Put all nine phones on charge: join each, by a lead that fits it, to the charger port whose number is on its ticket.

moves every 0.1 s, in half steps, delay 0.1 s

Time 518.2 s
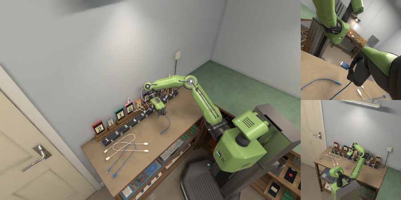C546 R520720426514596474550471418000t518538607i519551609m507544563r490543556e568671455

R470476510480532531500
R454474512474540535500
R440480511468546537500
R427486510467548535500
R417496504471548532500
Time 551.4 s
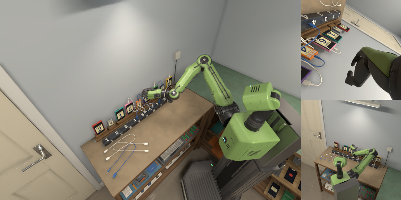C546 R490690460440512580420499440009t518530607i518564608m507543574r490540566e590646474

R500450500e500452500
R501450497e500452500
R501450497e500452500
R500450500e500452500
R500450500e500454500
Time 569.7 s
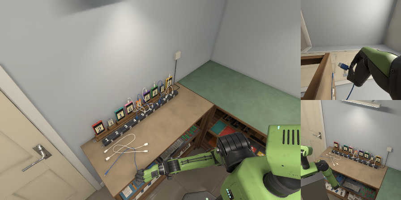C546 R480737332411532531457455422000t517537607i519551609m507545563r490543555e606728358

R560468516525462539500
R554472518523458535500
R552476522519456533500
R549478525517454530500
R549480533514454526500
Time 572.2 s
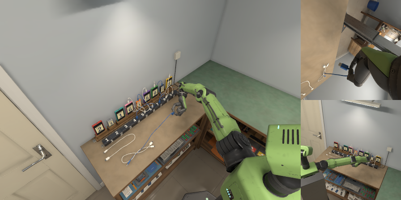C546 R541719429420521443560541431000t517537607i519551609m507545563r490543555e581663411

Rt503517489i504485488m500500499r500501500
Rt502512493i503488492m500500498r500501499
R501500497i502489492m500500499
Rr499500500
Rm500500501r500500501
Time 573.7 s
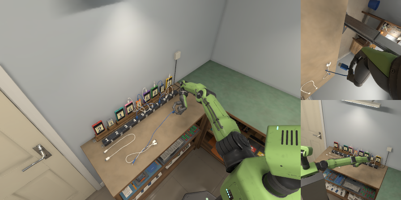C546 R542720431419522446558542430000t517537607i520551609m507545562r490544556e581664411

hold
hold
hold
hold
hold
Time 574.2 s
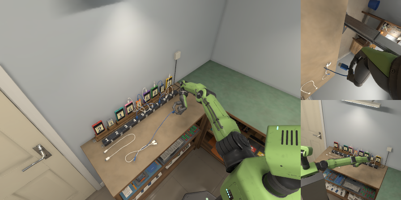C546 R542720431419522446558542430000t517537607i520551609m507545562r490544556e581664411

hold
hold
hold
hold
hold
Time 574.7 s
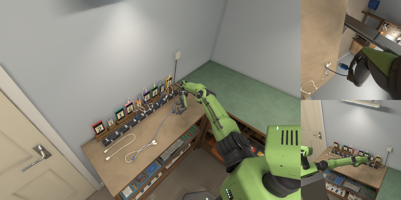C546 R542720431419522446558542430000t517537607i520551609m507545562r490544556e581664411

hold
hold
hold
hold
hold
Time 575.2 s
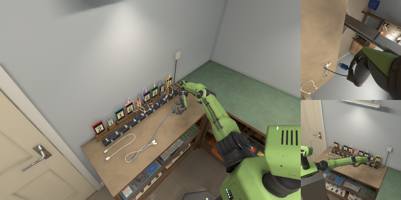C546 R542720431419522446558542430000t517537607i520551609m507545562r490544556e581664411

R519508514504512491500
R540516534504526481500
R567524552505540471500
R583530563505550466500
R589530569505556463500
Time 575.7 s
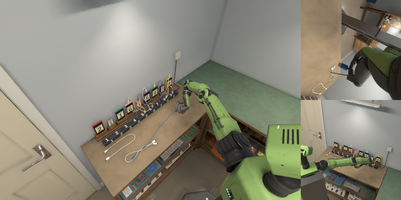C546 R549723437415534459551537423000t517537607i520551609m507545562r490544556e586665411

R584528565506556465500
R568520551504546473500t502514492i502487491r500499500
R549514535503534482500t502516491i503485489
R526508519502518489500t502515491i503486490
Rt501511493i502489492
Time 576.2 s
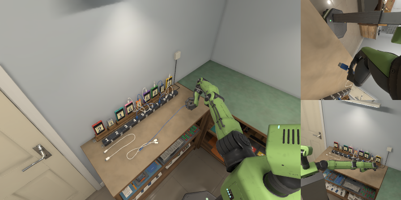C546 R568730453418557498523530408000t517537607i519551609m507545562r490543556e595671409

hold
hold
hold
hold
hold
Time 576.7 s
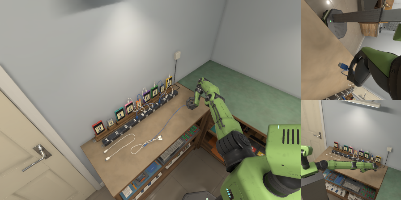C546 R570731454419558500522530407000t517537607i520551609m507545562r490543556e595671409

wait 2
R480486494503488508500
R456470487504474514500
R428456480507460522500
R409448473507452529500
R397446461502452532500
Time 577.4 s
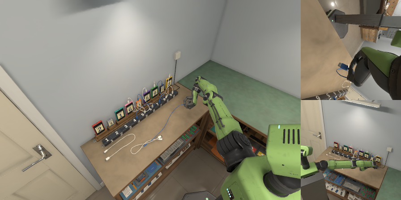C546 R562725451415551488533535412000t517537607i520551609m507545562r490543556e591668410

R394450453496458531500
R394454449492466531500
R395456446489472531500
R398454444486476530500t502513493i502488492
R403448441485478529500t502515491i503486490
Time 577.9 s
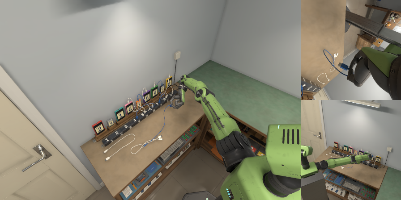C546 R534712439413526457550545426000t517537607i520551609m507545562r490543556e578662411

R409440439483480525500t502517490i503484488
R414434436482480523500t503519488i504483486
R420428435481480522500t504521486i505481484
R426420433483480518500t504522484i505479482
R435414432483480511500
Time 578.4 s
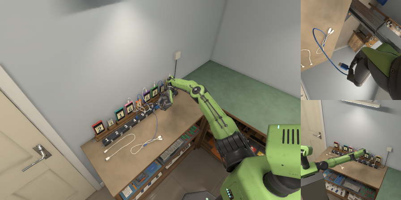C546 R511695422420499439554546429000t517538607i519551609m507545562r490543556e571657410

R443408429483480504500
R450406430485480495500
R458402430486482490500
R467398433486486485500
R475392435486488483500
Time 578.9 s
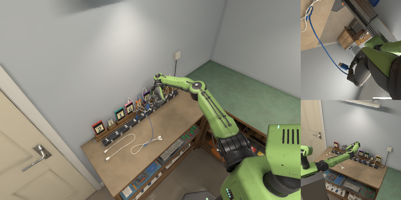C546 R497672404432490427565537434000t517538607i519551609m507545562r490543556e567649410

R486392445488492481500
R494392457490496480500
R501390471490502480500
R504392481490506480500
R508412490492506484500
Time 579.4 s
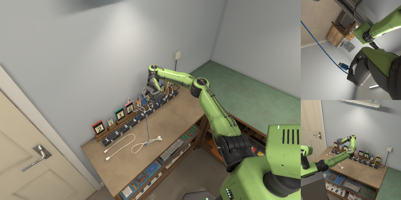C546 R494641390435495424574517435000t517538607i519551609m507545562r490543556e569643410

R508438495492506488500
R504468500
Rt503519488i504482486
Rt502514491i503486490m500500499r500501499
Rt502511493i503489492
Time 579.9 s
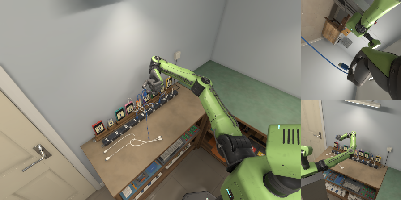C546 R495630390432497427573510432000t517538607i519551609m507545562r490543556e570642410

hold
Rm500500501r500500501
hold
hold
hold
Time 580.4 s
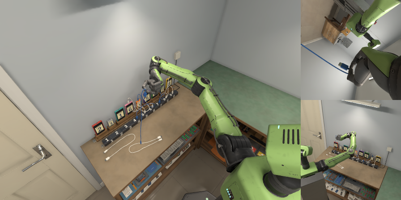C546 R495630390432496427573510432000t517537607i519551609m507545562r490544555e570643410

hold
hold
hold
hold
hold
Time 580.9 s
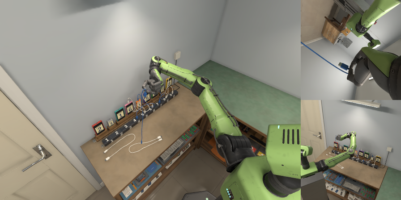C546 R495630390432496427573510432000t517537607i519551609m507545562r490544556e570643410

hold
hold
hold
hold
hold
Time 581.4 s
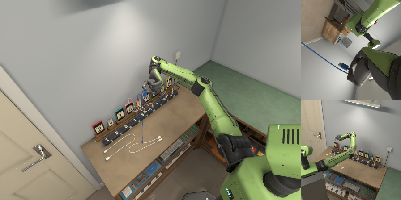C546 R495630390432496427573510432000t517537607i519551609m507545562r490544556e570643410

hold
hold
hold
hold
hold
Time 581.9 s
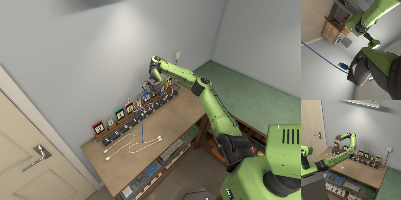C546 R495630390432496427573510432000t517537607i519551609m507545562r490544556e570643410

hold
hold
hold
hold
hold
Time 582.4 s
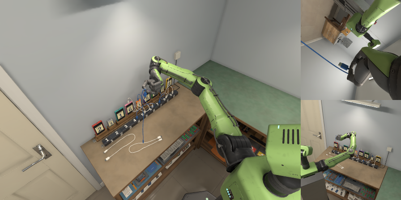C546 R495630390432496427573510432000t517537607i519551609m507545562r490544556e570643410

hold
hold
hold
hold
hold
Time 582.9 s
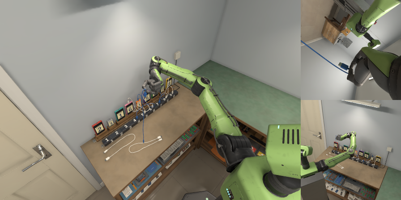C546 R495630390432496427573510432000t517537607i519551609m507545562r490544556e570643410

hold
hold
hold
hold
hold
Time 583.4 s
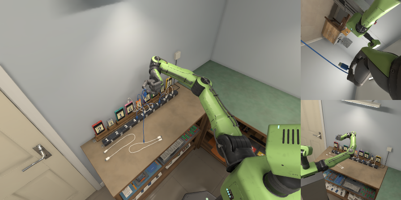C546 R495630390432496427573510432000t517537607i519551609m507545562r490544556e570643410

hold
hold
R487498487508506490500
R472498475518512479500
R457500459528518473500t502513493i503488492
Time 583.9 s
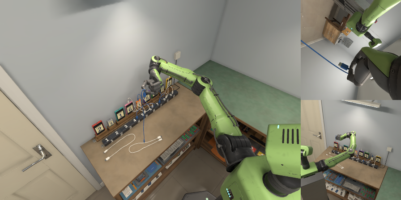C546 R493630388430502428572509431000t517537607i519551609m507545562r490544556e571641410

R448504448533522470500
R440508443538522471500t502515491i503486490
R438510444538522474500t503517489i504484488
R437512445538522478500t503519488i504483486
R437514445539522482500t504521486i505481484
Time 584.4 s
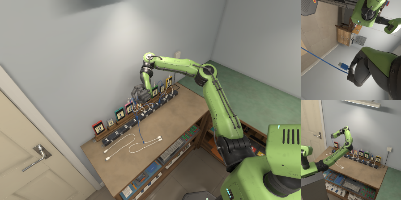C546 R479634376424539448561515422000t517538607i519551609m507545562r490544556e569618404

R437516445539520487500t504523484i505479482
R438520444538518490500
R438528444538516492500
R440540446536514494500
R445558452532512494500
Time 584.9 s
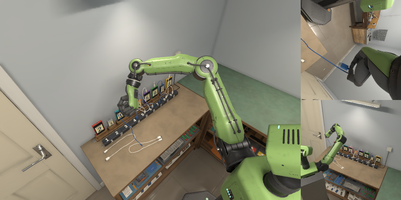C546 R462642362424561480551538422000t517538607i519551609m507545563r490544556e556595384

R456578461526506493500
R483600485512496490500
R509616511495486489500e467548526
R541616538473482491500t504521485i505481484
R561606558458482494500t503518488i504483487
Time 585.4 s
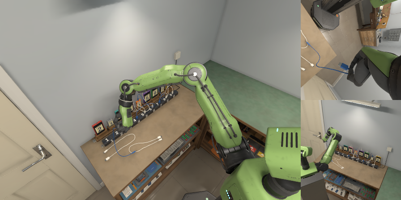C546 R459664359429568482556539427000t517538607i519551609m507545563r490544556e546598379

R574604567448486500500t503517489i504484488
R572598568445492507500t502514492i503487491m500500499r500500499
R558600572449506516500t502516490i503485489
R537600581458522524500t503518488i504483487
R508592590472538530500t503520486i504482485m500500501r500499500
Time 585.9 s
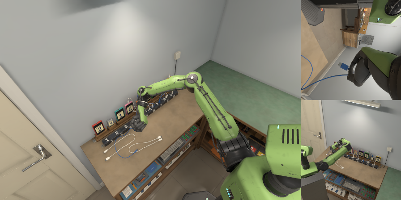C546 R475690376426548452558509419000t517538607i519551609m507545562r490544555e557630404

R484582593486550530500t504522485i505480483
R463570590497558525500t504523484i505479482r500500501
R449562584503564519500
R445554578504566514500
R448550571502566511500
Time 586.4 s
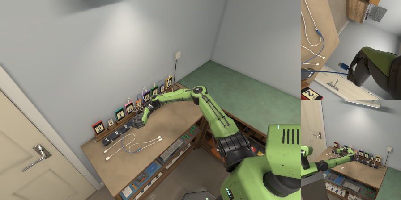C546 R468708400404524489513510401000t517538607i519551609m507545563r490543556e572660410

R454546565502566506500
R459546562500566504500
R466550562497566502500
R474556564492568503500
R480570565489568502500
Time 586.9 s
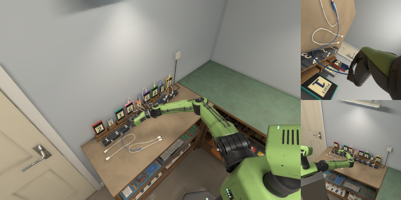C546 R458721419412521543457509410000t517538607i519551609m507545563r490544556e576679407

R479582561489562502500
R477580538489544502500
R476562518494526502500
R483532506497512502500
R492510503t504521485i505481484
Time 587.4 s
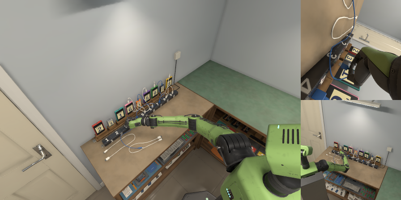C546 R454740430435524572426501433000t517538607i519551609m507545563r490544556e570702393

R499498503500502500500t503517489i504484488m500500499r500500499
Rt502512492i503488491
Rt502512493i503489492
hold
hold
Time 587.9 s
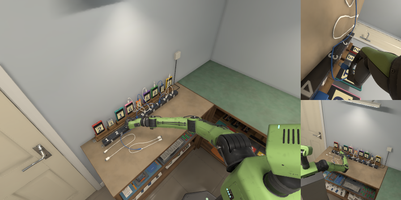C546 R454740430436524573425501434000t517538607i519551609m507545562r490543555e568704391

hold
hold
hold
hold
hold
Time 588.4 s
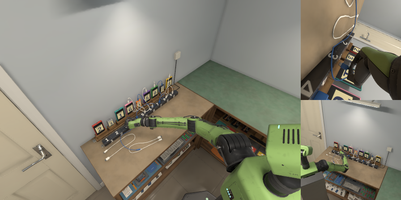C546 R454740430436524573425501434000t517538607i519551609m507545562r490543555e569704391

hold
hold
hold
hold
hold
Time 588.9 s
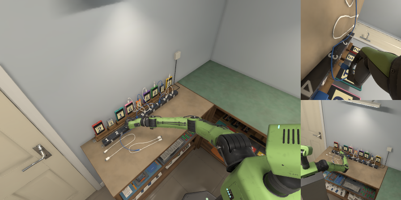C546 R454740430436524573425501434000t517538607i519551609m507545562r490543555e569704391

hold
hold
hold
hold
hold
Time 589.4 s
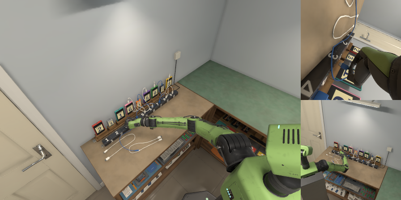C546 R454740430436524573425501434000t517538607i519551609m507545562r490543555e569704391

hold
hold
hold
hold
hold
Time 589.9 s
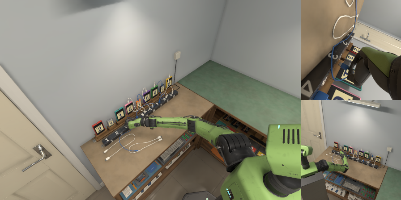C546 R454740430436524573425501434000t517538607i519551609m507545562r490543555e569704391

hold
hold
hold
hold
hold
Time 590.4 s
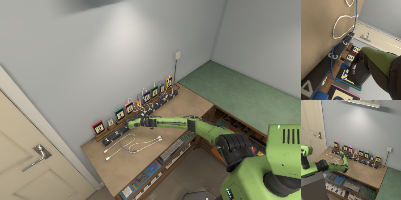C546 R454740430436524573425501434000t517538607i519551609m507545562r490543555e569704391

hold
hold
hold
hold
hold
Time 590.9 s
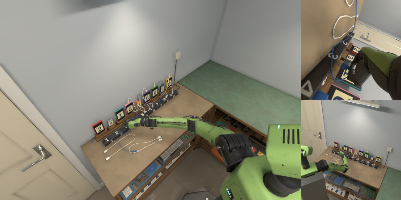C546 R454740430436524573425501434000t517538607i519551609m507545562r490543555e569704391

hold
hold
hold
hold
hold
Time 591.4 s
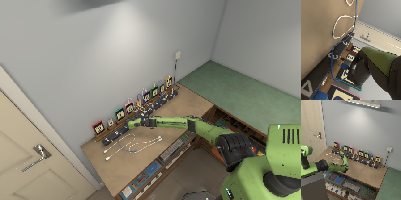C546 R454740430436524573425501434000t517538607i519551609m507545562r490543555e569704391

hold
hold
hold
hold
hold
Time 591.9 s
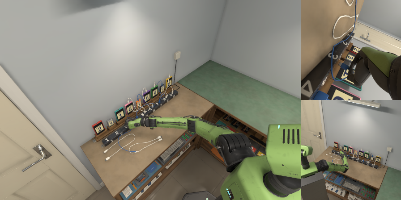C546 R454740430436524573425501434000t517538607i519551609m507545562r490543555e569704391

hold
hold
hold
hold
R497502499
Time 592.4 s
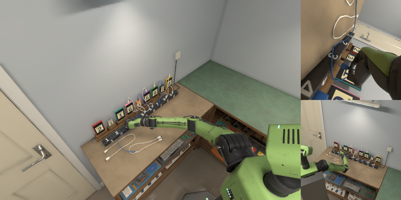C546 R454740430436524573425501434000t517538607i519551609m507545562r490543555e569704391

R496504498
R494506499501500502500
R496506500
R498508501
R500508500
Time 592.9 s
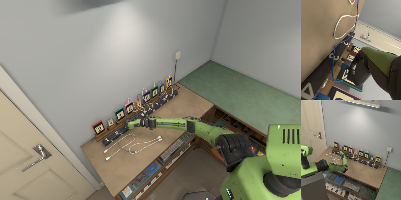C546 R453741430436523573425501434000t517538607i519551609m507545562r490543555e567705390

R502506496
R504506495499498498500
R507506496
R507506496t502514491i503487490m500500501r500500501
R503506498499500498500t503516490i504485489
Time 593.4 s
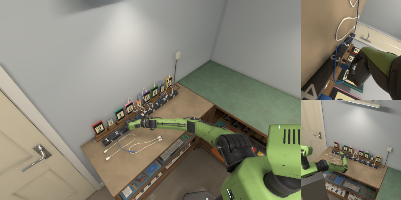C546 R454742429435523573425501433000t517538607i519551609m507545562r490544555e568705390

R502508499t503518488i504483487
Rt503520486i504482485
Rt504522484i505480483
Ri505479482
hold
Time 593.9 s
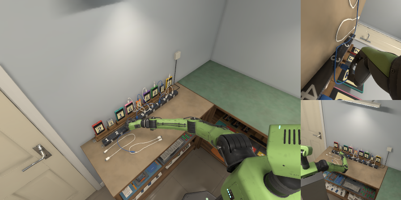C546 R454743429435524573425501433000t517538607i519551609m507545563r490544556e568705390

hold
hold
hold
hold
hold
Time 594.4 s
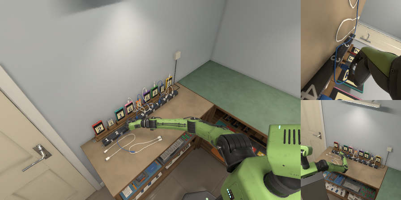C546 R454743429435524573425501433000t517538607i519551609m507545563r490544556e568705390

hold
hold
hold
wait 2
R501512502
R499516503
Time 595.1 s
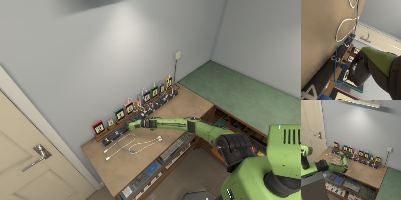C546 R454743429435524573425501433000t517538607i519551609m507545563r490544556e568705390

R499520503499502498500
R499522503
R499526503499502498500
R500530504
R500532504
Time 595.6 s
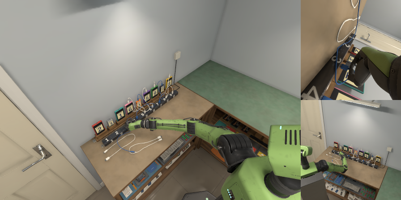C546 R454744429436523573425501434000t515538607i519552609m507545563r490544556e567706388

R500528504
R501532502
R499534503
hold
R500532504498502497500
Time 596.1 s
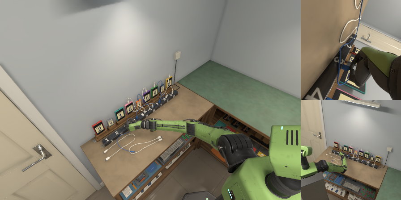C546 R454745429436522573425500434000t513538607i519552610m507545563r490544556e566708387

R493508504499500498500
hold
R495508503
R498508501500500500500
hold
